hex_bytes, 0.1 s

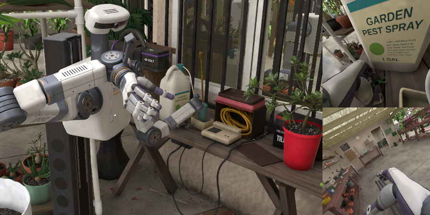R 11 350 964, 88 35 -31, -31 -7 -95, 96, tips 15 -12 123, 21 106 124, 4 106 125, -13 107 122, -28 104 102. L 117 901 2072, 12 93 35, 94 0 -33, 11, tips 17 -26 106, 18 -59 108, 6 -44 72, -10 -40 65, -21 -39 58. Base. Camera 897, 1 35 94, 100 -2 0

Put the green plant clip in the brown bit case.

80080080080080080000080080080080080080080080080080080080080080080080E8007D8800800800FFF8048198048008008008017FF7EA8008007EB8047FF7F1800800800
